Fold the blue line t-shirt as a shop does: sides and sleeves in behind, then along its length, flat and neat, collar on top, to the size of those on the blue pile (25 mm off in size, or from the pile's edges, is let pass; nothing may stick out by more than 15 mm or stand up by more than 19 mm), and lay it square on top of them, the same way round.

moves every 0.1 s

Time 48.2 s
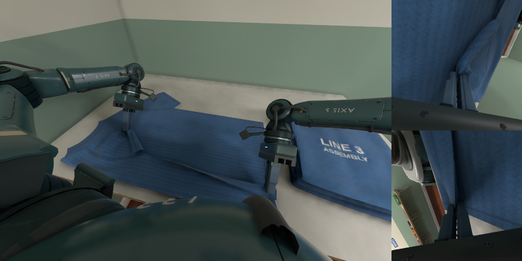C545 R548592281482564426515577563004e602521271 L432592337484574435483433428004e397535314 E524546

L500500503
L500500501
hold
hold
R500498499500500500510 L500499499500500500506
R499497498500500500514 L500498498500500500514
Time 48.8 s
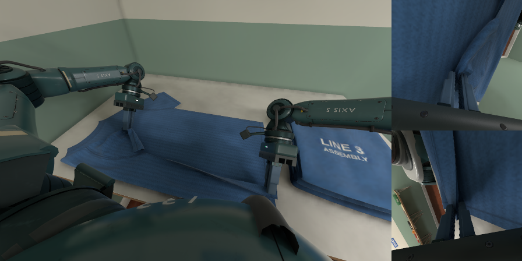C545 R549591280482564426515576563013e602521270 L432591338484574435483433428013e397535315 E524546

R499497498 L499497498
R500498499 L499498499
R500498500 L500498500
hold
R500499502 L501498502
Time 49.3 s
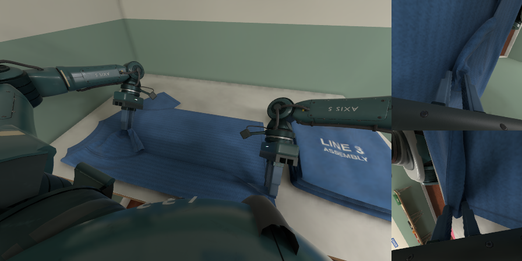C545 R548590280482564426515577563018e602520270 L432590338484574435483433428018e397535314 E524546

R501499505500500500503 L501498504500500500503
R502499509 L502499507
R503499512 L503499510
R504499514500500500497 L504498513
R504499516 L504498515
